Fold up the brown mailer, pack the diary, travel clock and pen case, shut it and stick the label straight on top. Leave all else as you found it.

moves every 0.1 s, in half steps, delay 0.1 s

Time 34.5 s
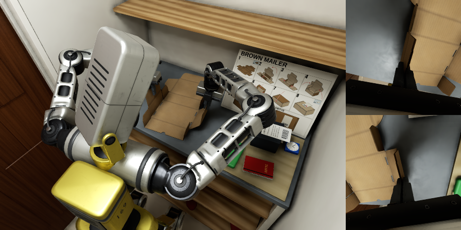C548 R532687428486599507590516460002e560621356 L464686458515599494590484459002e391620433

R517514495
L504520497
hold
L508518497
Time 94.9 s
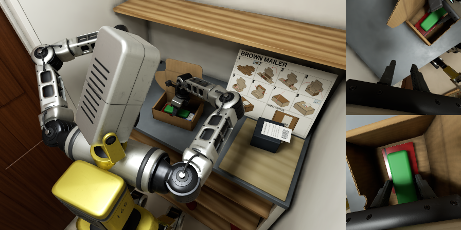C548 R495705443480597510545500589056e541633378 L449656459508599515507515401036e378609425

R502442500500502500474
R507420495500512500500
R514416489500530500500
R531442478500560502500e526440463
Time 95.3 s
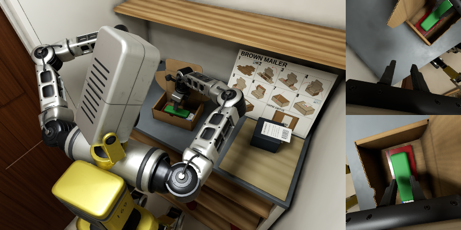C548 R495695443480597511548500588030e542627376 L449656459508599515507515401036e378609425

R545476469500586502500e532446455
R550498464502598502500e531456456
R550504464502600502500e519456460
R550504464500600502500
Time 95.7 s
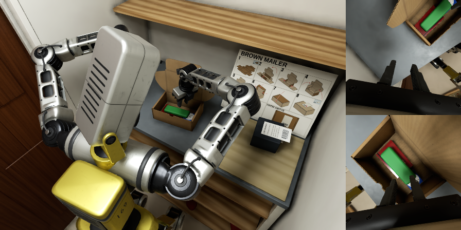C548 R504687437489597521588499548030e548616367 L449656459508599515507515401036e378609425

R551506466500600500500
R549516467502596500500
R543532470502586500500e503496495
R527556481500554500500e506524511
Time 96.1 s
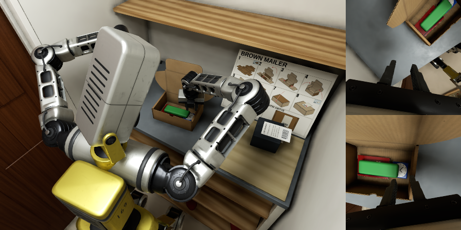C548 R514689430506597525598500478030e549608361 L449656459508599515507515401036e378609425

R511572494500522500470e506542521
R502550500e505534515
R498516500
hold
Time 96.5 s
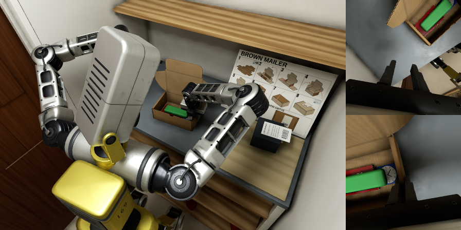C548 R518700427512596523589500455009e550613363 L449656459508599515507515401036e378609425

R495508497 L507498503500502500504
R481508487500502500500 L536480508500518502500
R463508476500504500500 L571462511503534506500
R454508470500506500500 L588454512503540506500
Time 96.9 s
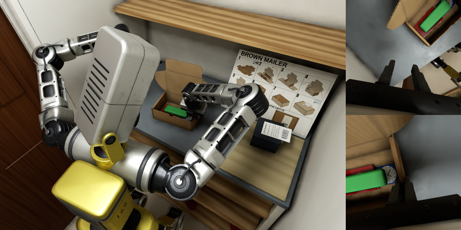C548 R517700426512596523589500454009e550613364 L452654459508599515502515401040e381608426

R456508471500506500500 L590454514503540506500
R470510481 L586452515503542506500
R488512490500500502500 L586456513503540506500
R495514495 L577476512499536506500
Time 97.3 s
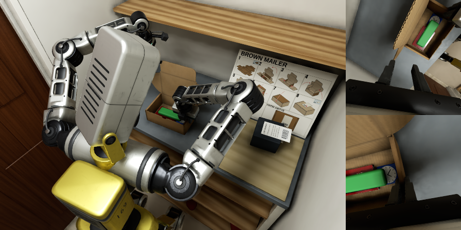C548 R509700422514596523587499450009e547611366 L471644462508599515472516405040e401605427

L565502510494530509500
R495514497 L536540508485518509500
L511564502483506509500
L498548500489500506500
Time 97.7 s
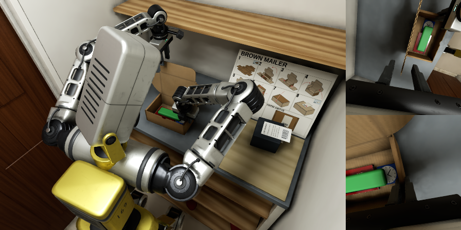C548 R509700421513596523587500450009e547611366 L484644463505600508451509413040e421608425

hold
L500500500500500500500
hold
L500500502500500500460
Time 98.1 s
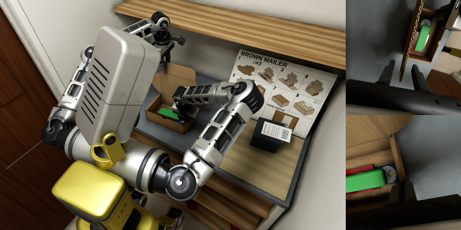C548 R509700422513596523587500450009e547611366 L484650463502600503451503413040e423611426

hold
L501500504502500500500
L503500508509500494500
L506500509517500491500
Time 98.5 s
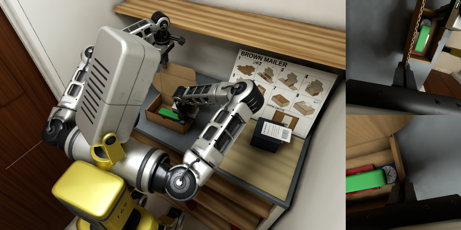C548 R509700422513596523587500450009e547611366 L484650463502600503451504413002e423611426

L506502509526500487500
L504504511531500482500e438480505
L504506509535500481500
L504508509537498481500
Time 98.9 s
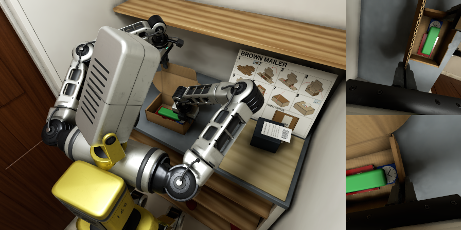C548 R509700421513596523587500450009e547611366 L485650464509598516452519415002e413608427

L504510509537498481500
L504510511535500481500
L504512511535500481500
L504514511535498481500
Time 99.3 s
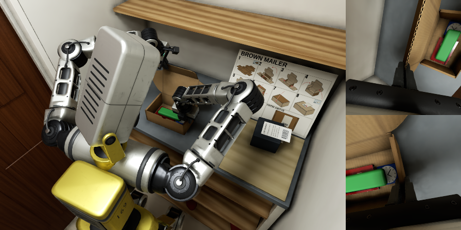C548 R509700421513596523587500450009e547611366 L486652466525587543457550425002e402606428

L504516511536498483500
L504518511534498484500
L504518513534498484500
L504520513534498484500
